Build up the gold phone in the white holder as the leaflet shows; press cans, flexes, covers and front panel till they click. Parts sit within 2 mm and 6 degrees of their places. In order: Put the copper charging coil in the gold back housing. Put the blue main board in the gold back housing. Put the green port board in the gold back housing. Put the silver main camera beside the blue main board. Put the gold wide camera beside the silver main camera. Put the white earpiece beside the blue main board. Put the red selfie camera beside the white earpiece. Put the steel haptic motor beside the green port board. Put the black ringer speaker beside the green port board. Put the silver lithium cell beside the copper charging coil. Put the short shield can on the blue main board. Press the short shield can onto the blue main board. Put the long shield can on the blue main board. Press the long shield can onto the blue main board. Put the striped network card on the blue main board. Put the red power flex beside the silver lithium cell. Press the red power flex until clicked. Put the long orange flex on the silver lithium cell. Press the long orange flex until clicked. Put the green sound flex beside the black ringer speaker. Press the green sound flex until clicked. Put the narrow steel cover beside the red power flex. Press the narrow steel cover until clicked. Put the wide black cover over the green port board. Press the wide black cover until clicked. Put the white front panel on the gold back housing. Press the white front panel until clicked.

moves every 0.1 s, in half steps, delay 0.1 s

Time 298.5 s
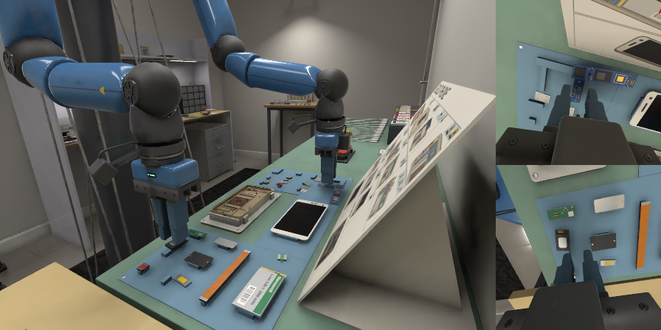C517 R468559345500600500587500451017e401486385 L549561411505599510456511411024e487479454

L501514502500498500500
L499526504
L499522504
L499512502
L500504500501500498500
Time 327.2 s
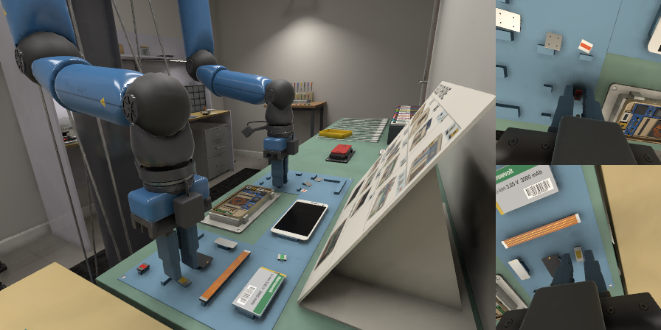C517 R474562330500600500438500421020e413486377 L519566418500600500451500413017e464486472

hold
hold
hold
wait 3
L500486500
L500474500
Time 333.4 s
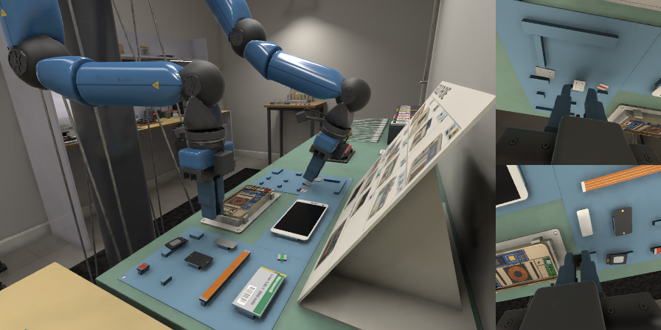C517 R484557370500600499448499414011e405486381 L539562419467591523448503415023e501471446

R515508567502494501500
R508514542
R504510520
R503504505
hold
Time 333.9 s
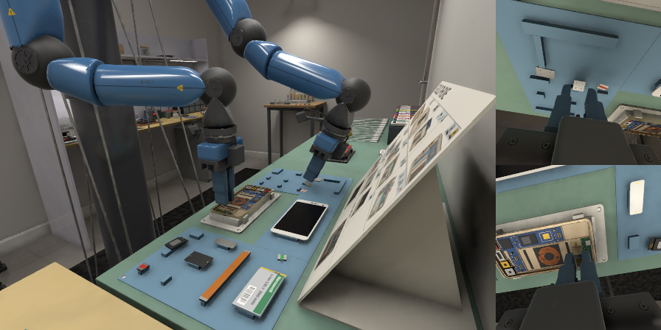C517 R486560380500600499451499413011e408486381 L539562419467591523448503415023e501471446

hold
R500508500
R500516500
R500514500
R500508500500500500505
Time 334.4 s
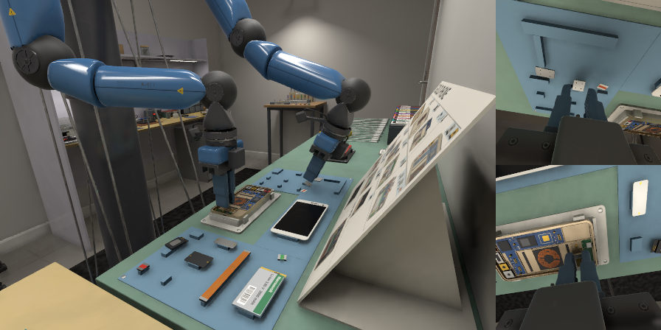C517 R486562380500600500451500413011e408486381 L539562419467591523448503415023e501471446

hold
hold
hold
hold
hold
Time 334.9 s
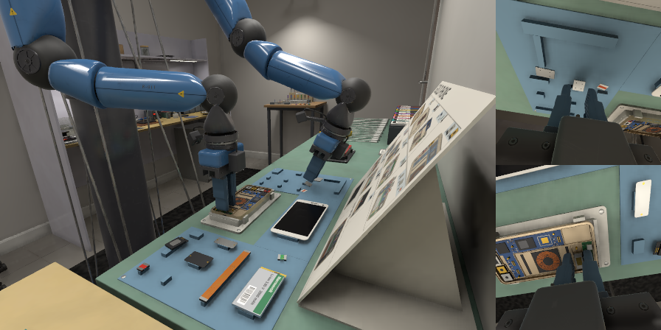C517 R486563380500600500451500413016e408486381 L539562419467591523448503415023e501471446

R500490500
R497480497500500500522
R490478486500502500500
R478480470500504500500
R459486441500510500500
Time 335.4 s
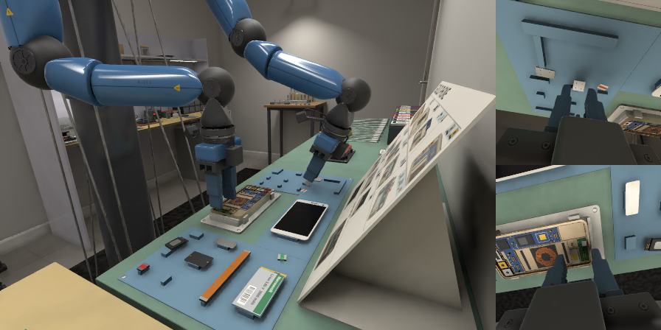C517 R482558375500600500449500414038e405486381 L539562419467591523448503415023e501471446

R440496415500516500500
R433502404500518500500
R434506409498516499500
R450512430498512499500
R471518458
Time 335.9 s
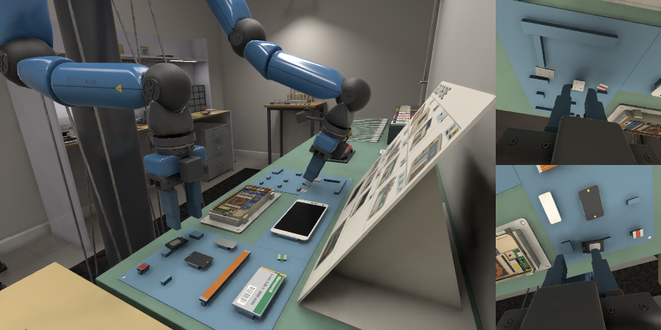C517 R467559354501600501438501422038e396485386 L539562419467591523448503415023e501471446

R487514481498502501500
R495504494498502501500
hold
hold
R500516500
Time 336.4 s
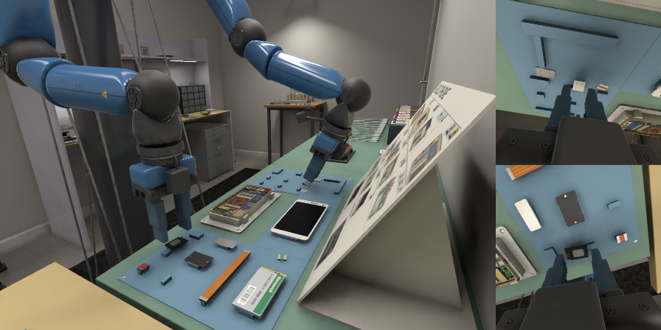C517 R466561352500600500437500423038e396485387 L539562419467591523448503415023e501471446

R502528501
R502524501
R501514498
hold
R500500500
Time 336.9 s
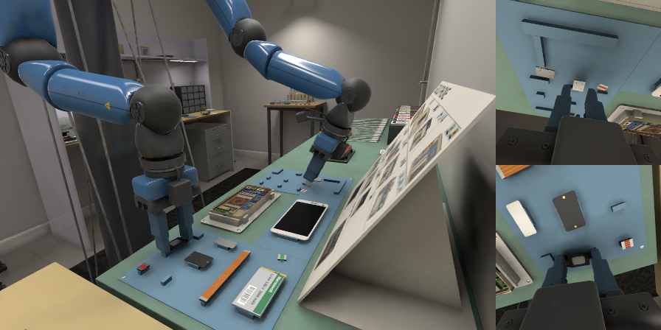C517 R466566352500600500437500423038e397485386 L539562419467591523448503415023e501471446

R499498502500500500488
hold
R500500500
hold
hold
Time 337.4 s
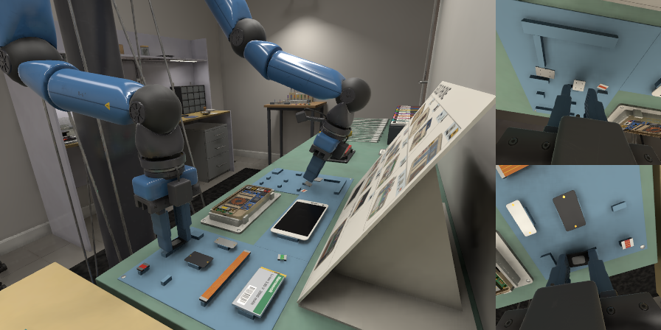C517 R466566352500600500437500423029e397485386 L539562419467591523448503415023e501471446

hold
R500488500500500500496
R502474501
R512470510500498500500
R528472525500494500500
R557478547500488500500
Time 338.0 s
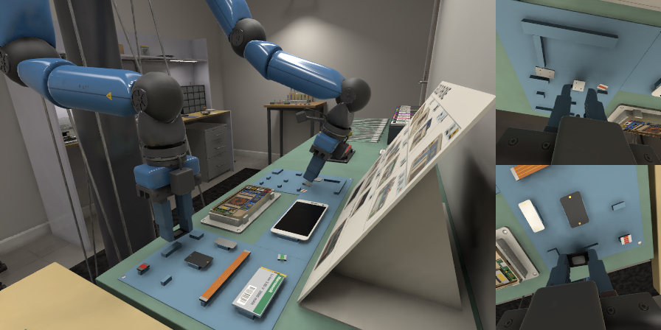C517 R469560355500600499438500421029e397485386 L539562419467591523448503415023e501471446

R582484567500484500500
R592492576502484501500
R588498573502484499500
R566504556502488499500
R540508533502494501500
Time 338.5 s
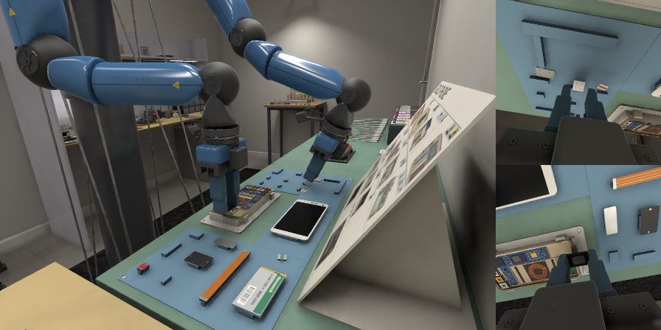C517 R492559373500600500450499413029e412486380 L539562419467591523448503415023e501471446

R518506516
R505502506501498498500
hold
hold
R498508499
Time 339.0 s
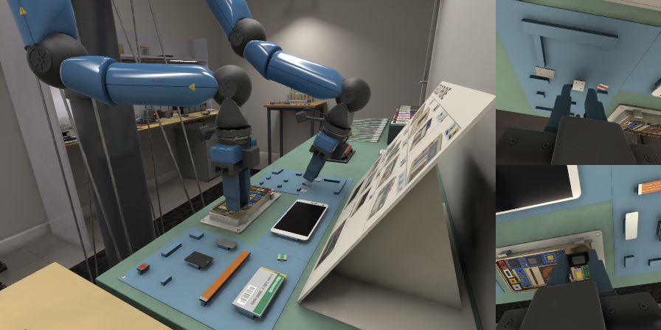C517 R493559374500600500451500413029e415486380 L539562419467591523448503415023e501471446

R498516499
R500514500
R500508500500500500510
R498504499500500500505
R500500500
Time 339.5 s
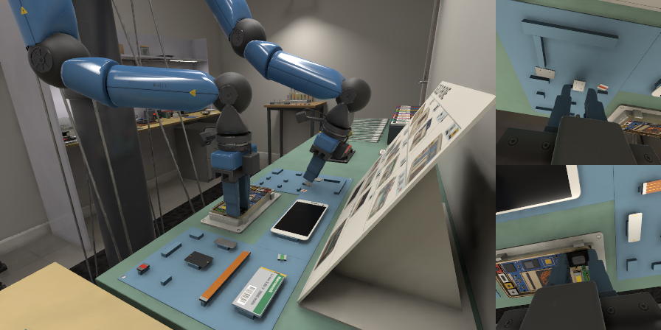C517 R493562374500600500451500413029e415486380 L539562419467591523448503415023e501471446

hold
hold
hold
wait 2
R500490500
R499480498500500500540
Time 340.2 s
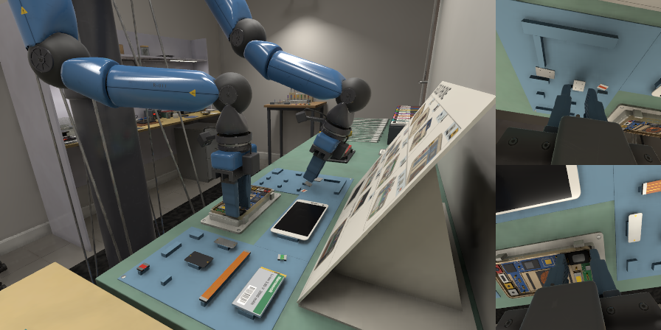C517 R493561374500600500451500413034e415486380 L539562419467591523448503415023e501471446

R502480488500500500540
R505482470500500500540
R509490442500500500540
R515496419500500500539
R519500403
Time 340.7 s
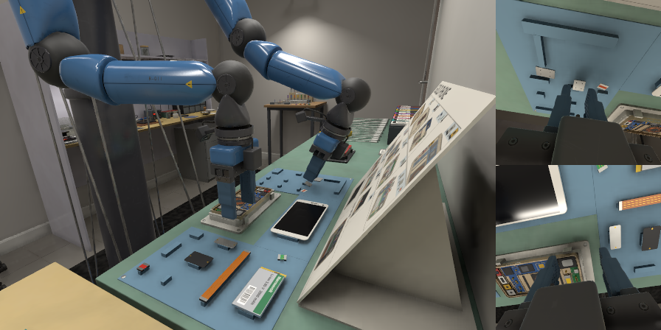C517 R495558359500600500451500413075e418485379 L539562419467591523448503415023e501471446

R519500397
R520498395
R519498397
R518502401
R515504410498502501500
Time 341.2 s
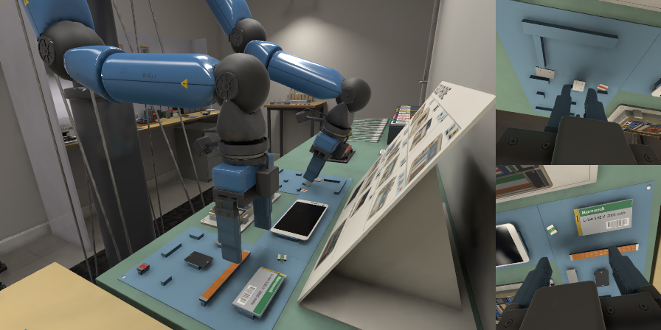C517 R500558334500600501451501413084e430482369 L539562419467591523448503415023e501471446

R510510434
R506516460
R503512482
hold
hold
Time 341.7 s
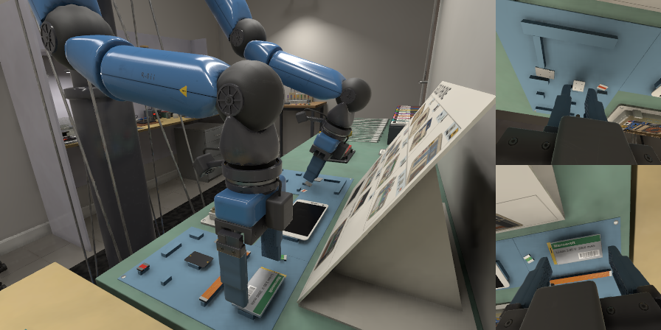C517 R501561324500600500451500413084e436480364 L539562419467591523448503415023e501471446

hold
R500500500
R501508498
R502522499
R502526501500498500500
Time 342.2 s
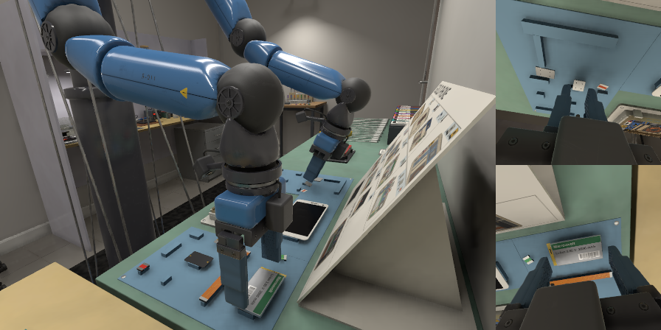C517 R502564324500600500451500413084e437479363 L539562419467591523448503415023e501471446

R500518500
R500508500
hold
R500500500
R500500500501500498488
hold
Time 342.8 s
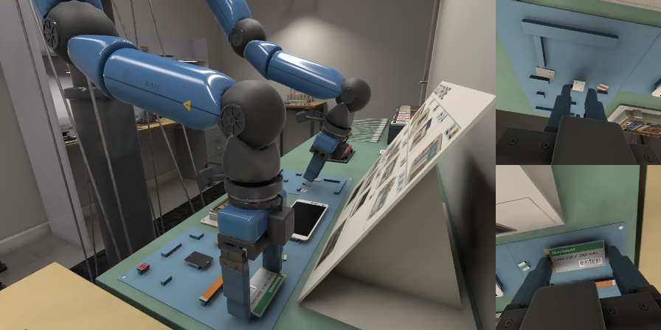C517 R502566324500600500451500413084e438479363 L539562419467591523448503415023e501471446

hold
hold
hold
hold
R499486502500500500496
R499474504
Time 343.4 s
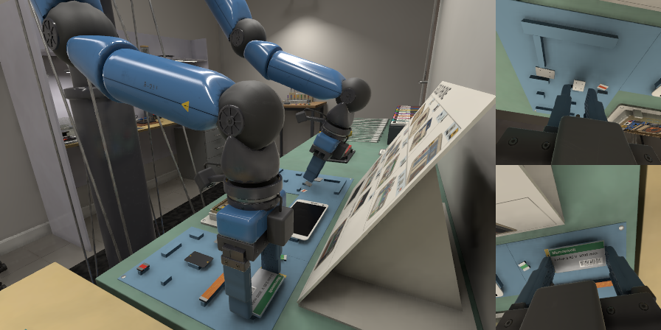C517 R502566324500600500451500413076e437479363 L539562419467591523448503415023e501471446

R495470515
R494472532
R490476560
R486484588
R482492605
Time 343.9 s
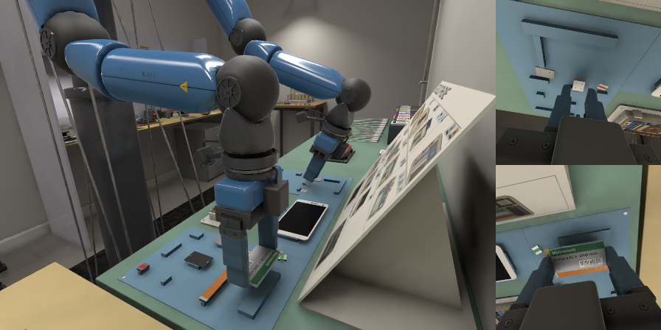C517 R500558336500600500451500413076e429483371 L539562419467591523448503415023e501471446

R480498611
R480500613
R482500614
R482500612
R480502611
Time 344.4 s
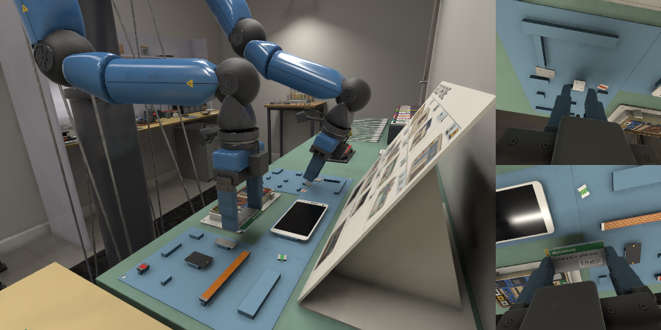C517 R496557364500600499451499413076e417486380 L539562419467591523448503415023e501471446

R482502607
R484502600
R488510574
R493516544
R498512520502502501500
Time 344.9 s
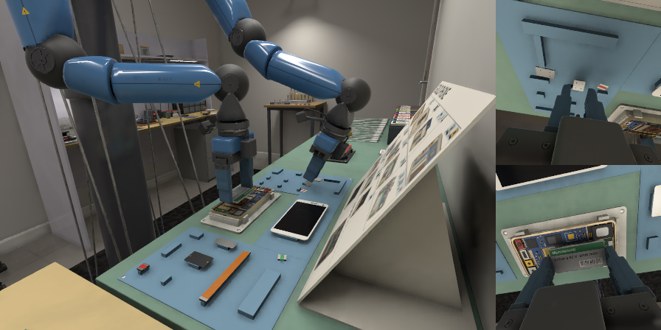C517 R491560390500600499451500413076e413486381 L539562419467591523448503415023e501471446

hold
hold
hold
R500508500
R498516499500498500500
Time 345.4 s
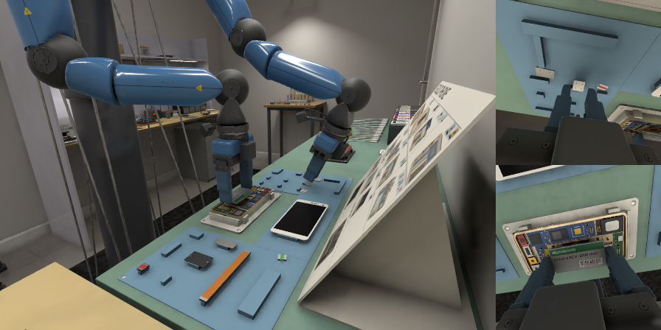C517 R492561390500600500451500413076e414486382 L539562419467591523448503415023e501471446

R498514499
R500508500500500500510
R500504500500500500504
hold
hold
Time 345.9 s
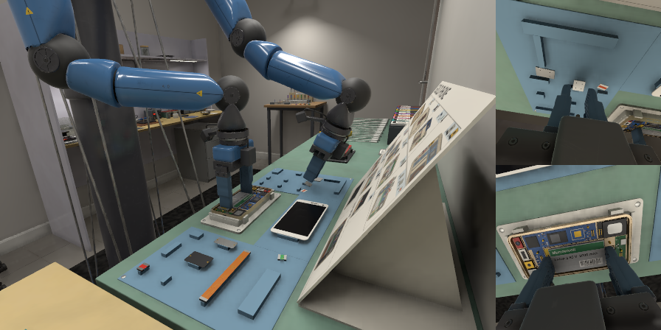C517 R491563390500600500451500413080e414486382 L539562419467591523448503415023e501471446

hold
hold
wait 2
R500490500 L495506503
R499480498500500500460 L493512504
R490474486500500500460 L490516505
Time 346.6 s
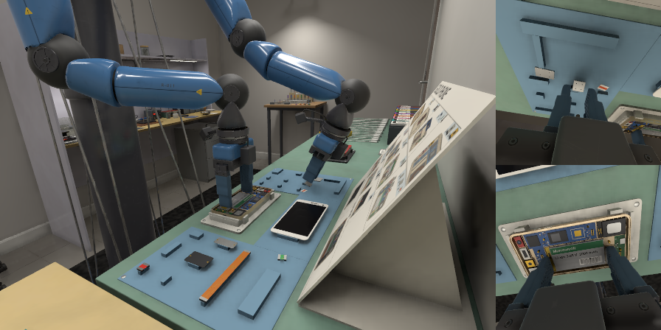C517 R491561390500600500451500413080e414486381 L538563419466591523448503415023e501472446

R480476469500500500460 L492516506
R460486440 L494514505
R443496413 L498508501500500500491
R431500397498500499460 L498502499
R427500390498500499470
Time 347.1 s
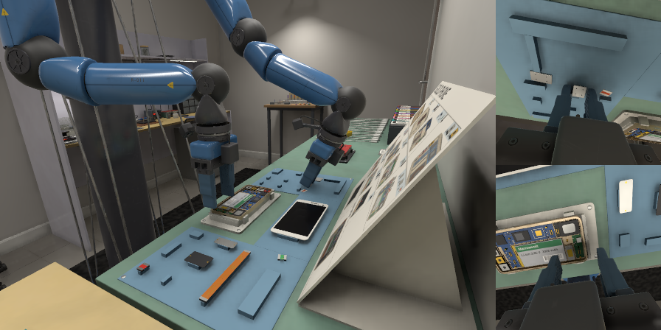C517 R477558369500600501451501413031e401486382 L537566420466591523448503415023e501471446

R425500389
R427500390
R430504395
R436508403 L500500500500500500495
R453514427 L500500500
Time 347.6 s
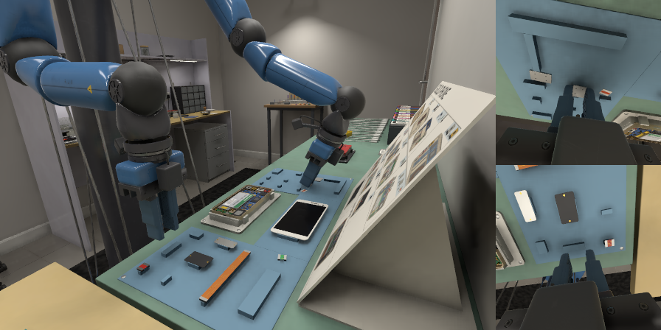C517 R459558343501600501451501413023e396485390 L537566420466591523448503415018e501471446

R472518454
R486512477
hold
hold
R499500502499502502500
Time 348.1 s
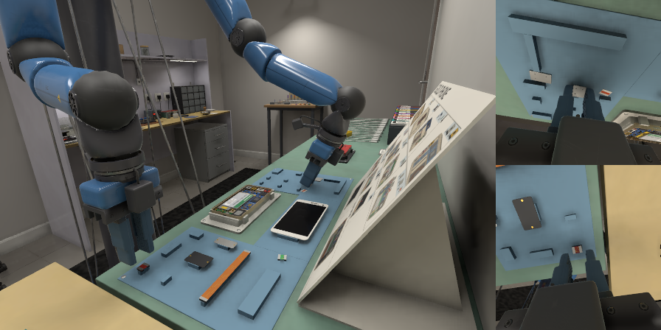C517 R456561337500600500451500413023e398485390 L537566420466591523448503415018e501471446

hold
R500500500500500500500
hold
L500498500
L505488497
L506478494
L490472486497498497500
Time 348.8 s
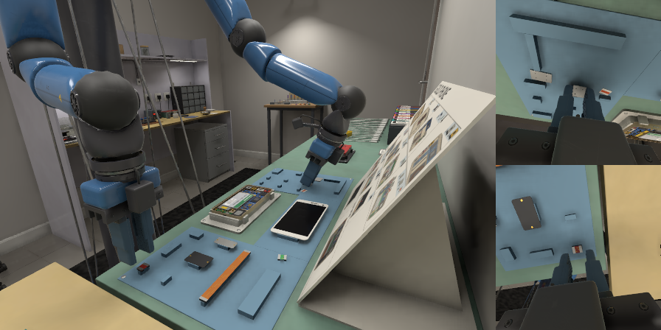C517 R455561337500600500451500413023e398485390 L538565419467591523448503415018e500472447

L467472477493498489500
L442474465489500482500
L424476456486498477500
L411482448483496474500
L400494438480498471500
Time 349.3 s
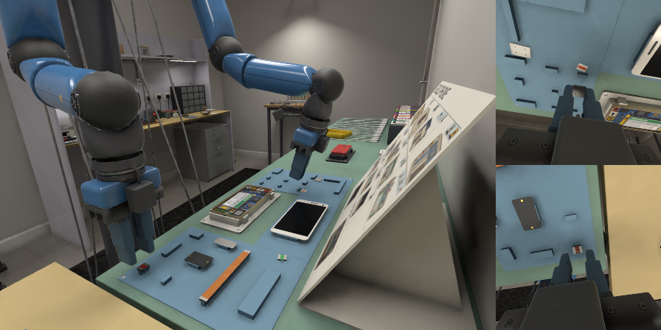C517 R455561337500600500451500413023e398485390 L521557409483598512450502414018e477483458

L402506438480498471500
L428516455483498480500
L460518473489498488500
L483510486
hold
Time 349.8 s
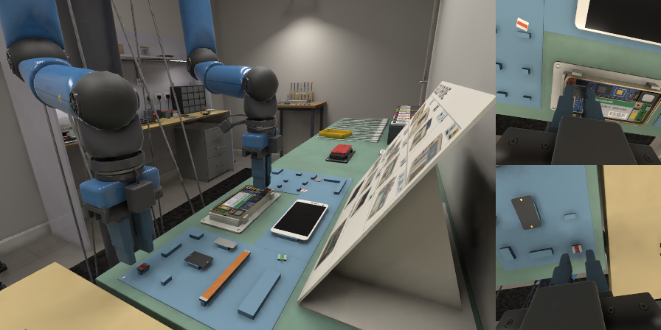C517 R455561337500600500451500413023e398485390 L505560399500600500451500413018e466485467

hold
hold
L499510502
L500518500
L502514501
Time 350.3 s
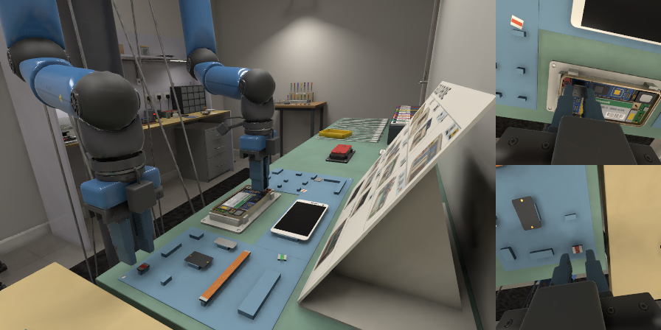C517 R455561337500600500451500413023e398485390 L505562399500600500451500413018e466485466

L502508501500502500510
L500504500500500500504
hold
hold
hold
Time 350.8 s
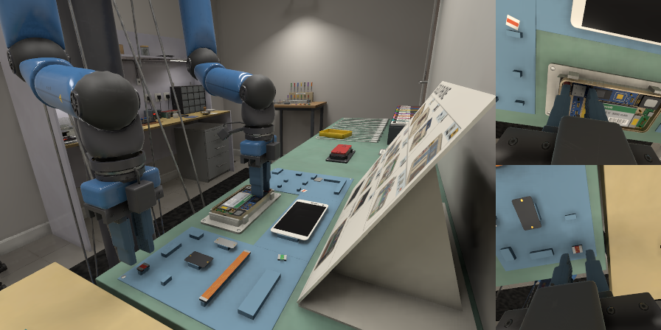C517 R455561337500600500451500413023e398485390 L505563399500600500451500413022e466485466

hold
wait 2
L500490500
L500484500499500502478
L497488503505502510500
L493496504511502520500
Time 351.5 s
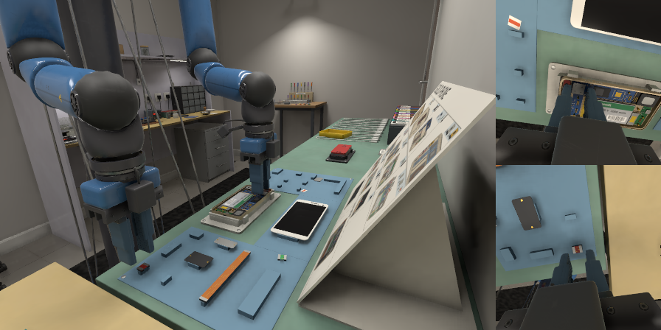C517 R455561337500600500451500413023e398485390 L505561399497600502451500413022e467485465

L493498502514500523500
L495500503514498523500
L498502501508500515500
L499506502
L498506501
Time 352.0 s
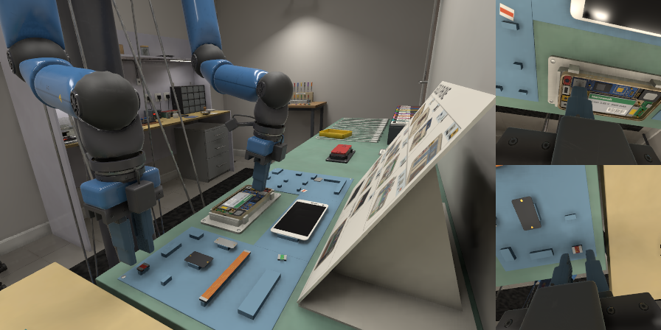C517 R456561337500600500451500413023e398485390 L504562400481598510451500413000e472484458

L498508501
L500510500
L502512501
L500518500
L500520500
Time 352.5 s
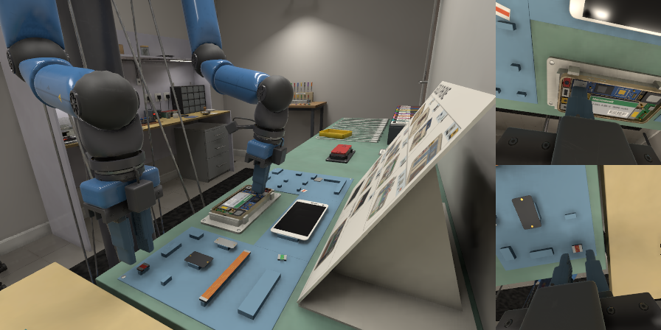C517 R455561338500600500451500413023e398485390 L504563400482598510451500413000e472483458

L502520501
hold
hold
L504504499
L508488500500500500536
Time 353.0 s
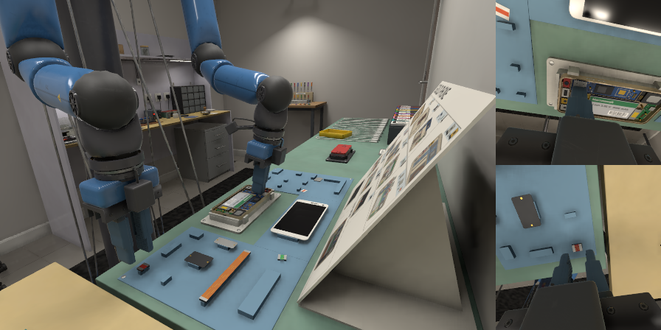C517 R455561338500600500451500413023e398485390 L504563400482598510451500413000e472484458

L517474505
L526470516499500498500
L548478534496502493500
L570488551495504490500
L582496559495504490500
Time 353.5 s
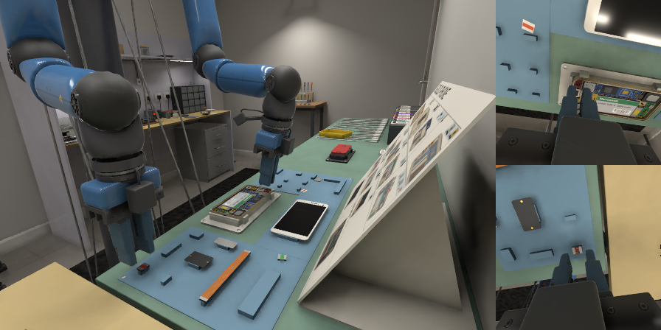C517 R455561337500600500451500413023e398485390 L513557405485599508450500413024e472484461

L590500561495504490500
L594504560493506489500
L593506560493506488500
L587514558495504488500
L578520553497504489500
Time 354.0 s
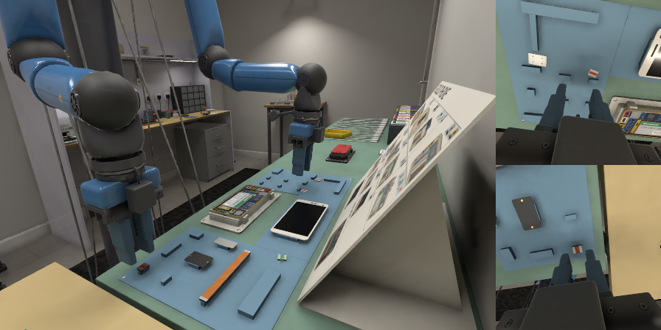C517 R456561337500600500451500413023e398485390 L538558421495600502446499416036e477484464

L559522539497502491500
L537520524497502495500
L515512511
L506502502501500498500
L500500500
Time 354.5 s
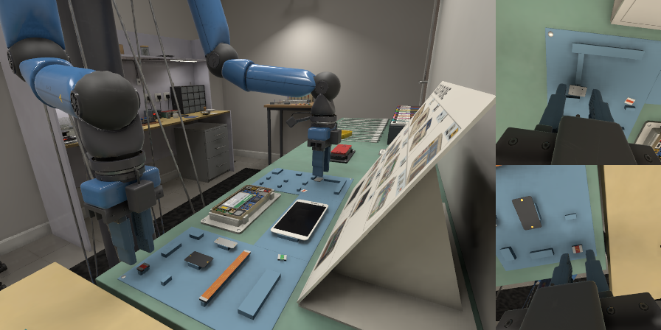C517 R456561337500600500451500413023e398485390 L549563429499600500444499417036e481483464

hold
hold
hold
L500514500
L498528499
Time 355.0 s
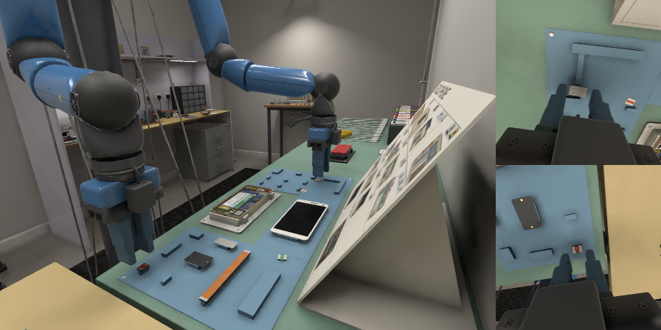C517 R455561337500600500451500413023e398485390 L549563429500600500444500417036e481483464

L498524499
L500514500
L500506500
hold
hold
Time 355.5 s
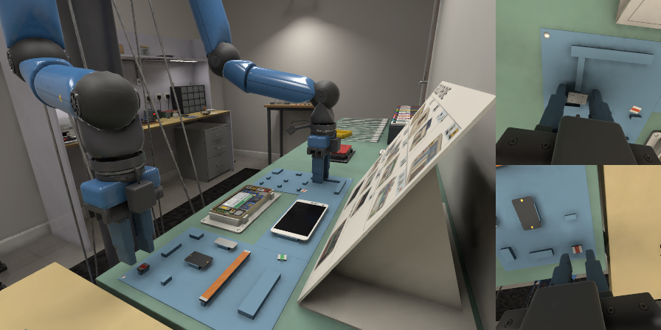C517 R455561337500600500451500413023e398485390 L549568429500600500444500417036e482483464

L500500500500500500488
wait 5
L500500500500500500495
hold
hold
L500488500
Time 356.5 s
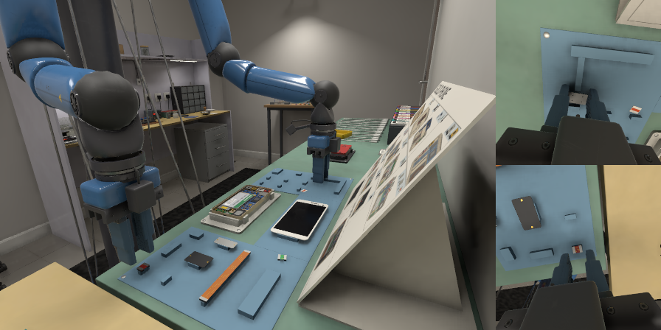C517 R455561337500600500451500413023e398485390 L549568428500600500444500417028e482483464

L498474499
L486470491
L472470477
L449470455500498500500
L428472436500496500500
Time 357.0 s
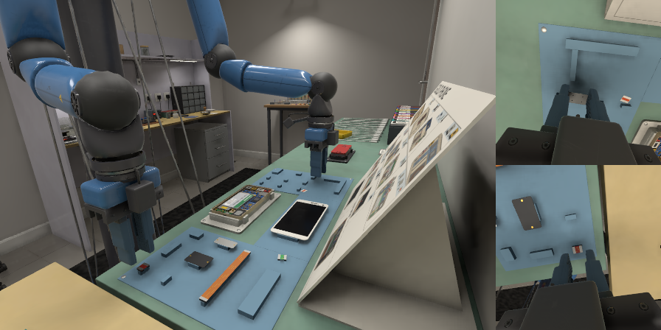C517 R456561337500600500451500413023e398485390 L544561425500600500445500417028e476484465

L414482425500496500500
L408492419499496502500
L406498419499496502500
L408498419498496501500
L413500423498494501500
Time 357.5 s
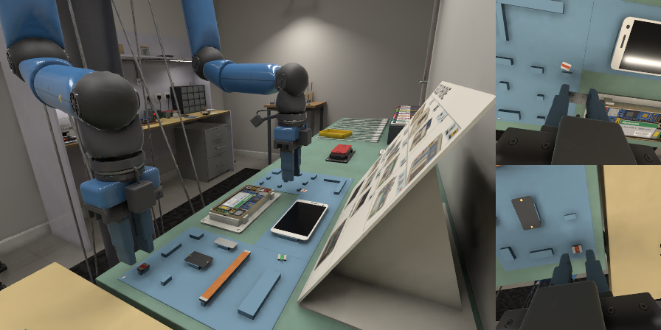C517 R455561337500600500451500413023e398485390 L520558404500600501448501415028e469485464

L419502429
L439506446
L464508466499498502500
L484506485
hold
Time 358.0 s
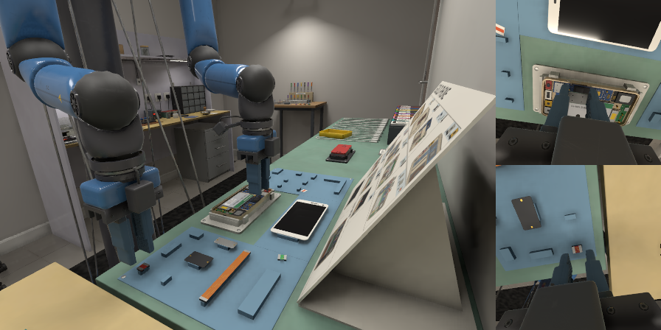C517 R455561337500600500451500413023e398485390 L503559390500600500451500413028e468484460

hold
hold
L500510500
L502518499
L502514499
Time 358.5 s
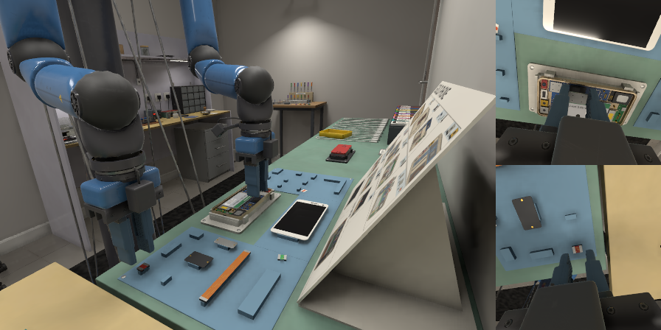C517 R455561337500600500451500413023e398485390 L503561390499600500451500413028e469484459

L500508500500500500510
L500504500500500500504
hold
hold
hold
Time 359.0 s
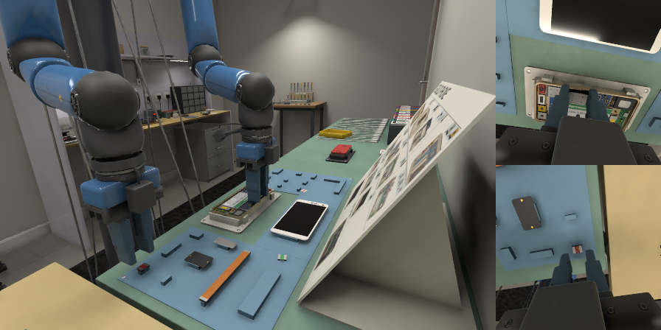C517 R455561337500600500451500413023e398485390 L504562390499600500451500413032e469484459

hold
hold
hold
L500492500
L498486501500500500468
L490490505505500510500
